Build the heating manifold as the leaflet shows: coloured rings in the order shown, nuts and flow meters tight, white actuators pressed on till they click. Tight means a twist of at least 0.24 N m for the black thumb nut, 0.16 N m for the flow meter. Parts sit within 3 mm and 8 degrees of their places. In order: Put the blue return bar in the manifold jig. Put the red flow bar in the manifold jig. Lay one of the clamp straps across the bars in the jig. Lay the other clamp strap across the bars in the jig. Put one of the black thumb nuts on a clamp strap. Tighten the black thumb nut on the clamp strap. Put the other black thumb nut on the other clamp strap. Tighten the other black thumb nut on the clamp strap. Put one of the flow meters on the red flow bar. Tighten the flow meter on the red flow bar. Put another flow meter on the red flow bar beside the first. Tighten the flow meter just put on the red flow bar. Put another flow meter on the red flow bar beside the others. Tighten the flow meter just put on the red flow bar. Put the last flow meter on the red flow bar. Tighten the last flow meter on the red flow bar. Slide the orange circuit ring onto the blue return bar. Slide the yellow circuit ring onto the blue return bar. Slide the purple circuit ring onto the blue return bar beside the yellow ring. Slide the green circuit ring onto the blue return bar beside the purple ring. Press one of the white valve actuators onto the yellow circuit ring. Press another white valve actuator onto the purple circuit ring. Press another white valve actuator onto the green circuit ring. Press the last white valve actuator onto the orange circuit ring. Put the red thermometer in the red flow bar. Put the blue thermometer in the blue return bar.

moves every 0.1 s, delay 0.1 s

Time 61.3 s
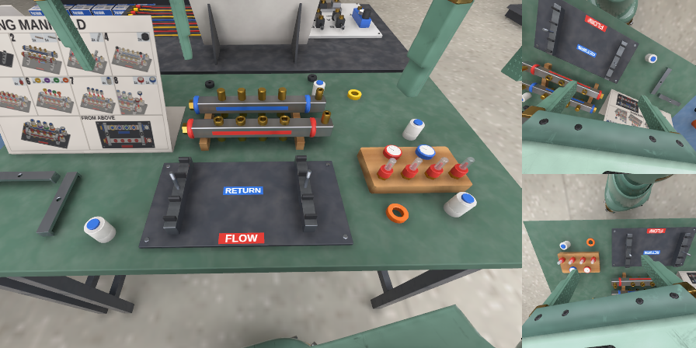C553 R548536299500600499403500477110e612514288 L462542321500600500402500478110e410500271

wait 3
Re501498499 Le499498500
Re502497499 L500501500e499497500
Re502496499 Le499496500
R500501499e503495498 Le499496500
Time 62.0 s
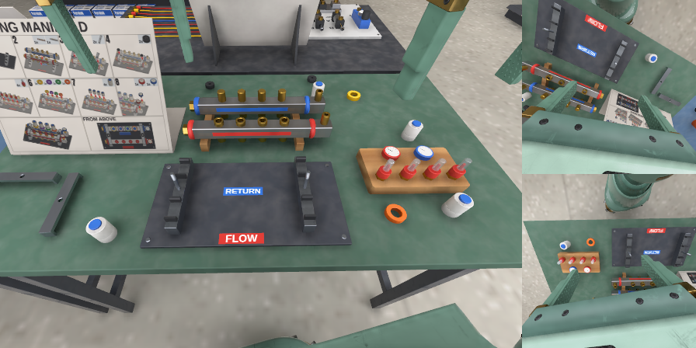C553 R547538299500600499403500477110e613515289 L462544322500600500402500478110e410502272

Re503493497 Le498494500
Re503493497 Le498493500
Re503492497 Le499493499
Re503492496 L500501499e499493499
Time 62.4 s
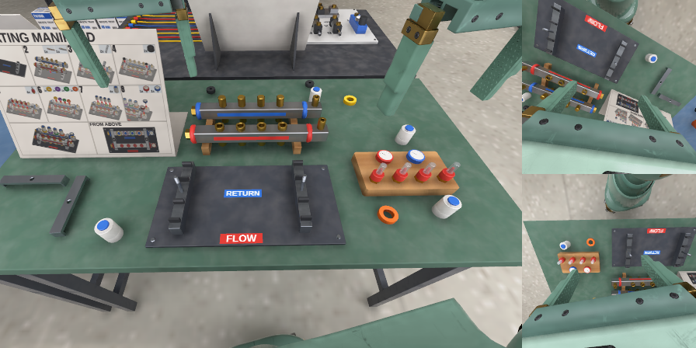C553 R547545302500600499403500477110e613519291 L461551324500600500402500478110e409506274

Re503491497 Le499493499
Re503490496 Le499492500
Re503489496 Le499492500
Re503488495 Le499491499
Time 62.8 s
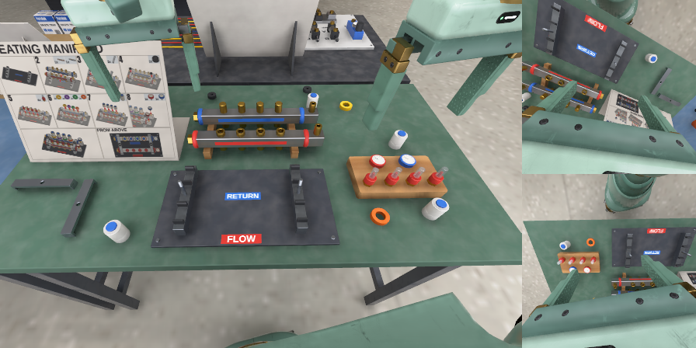C553 R546553305500600499403500477110e614523292 L460559327500600500402500478110e408510277

R500499500e503489496 Le500491499
Re503489496 Le500492499
Re502490497 Le500493500
Re502489496 Le500492500
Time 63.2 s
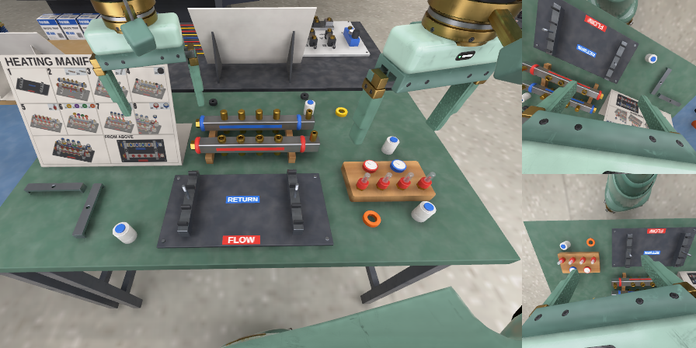C553 R545562308500600499403500477110e614526293 L460567330500600500402500478110e407515280

Re503487496 L500499499e500491499
R500499499e502488496 Le499491499
Re502487496 Le500491499
Re502489497 L500499499e500493499
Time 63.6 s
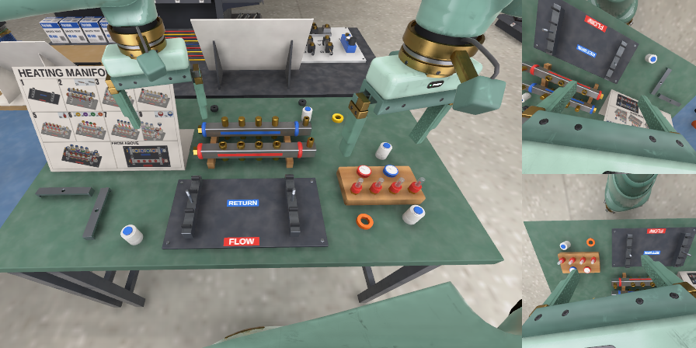C553 R545571310500600499403500477110e615531294 L459577333500600500402500478110e407521282

Re501492498 Le500495500
R500498500
Re501494498 Le501495500
R500499499
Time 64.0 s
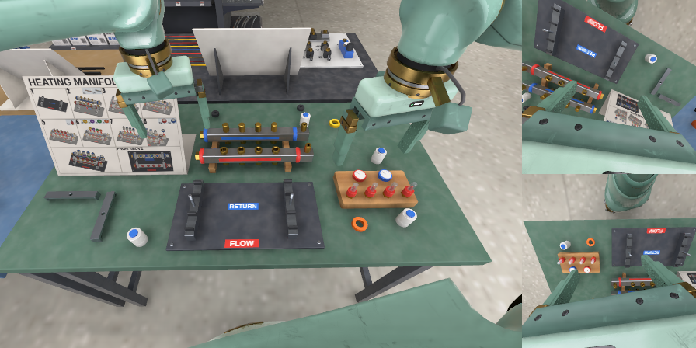C553 R544578312500600499403500477110e615534295 L459583334500600500402500478110e406526283

L500497500
hold
hold
hold
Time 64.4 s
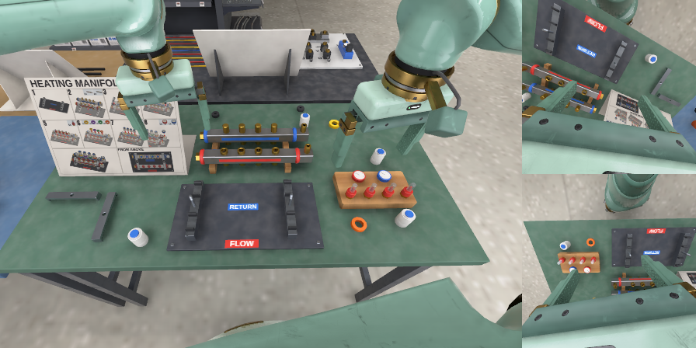C553 R544579312500600499403500477110e615534295 L459584334500600500402500478110e407526284

hold
R499499499
R497500497499500502500
R494501495497501504500e502499499
R492501493495501506500e502499498
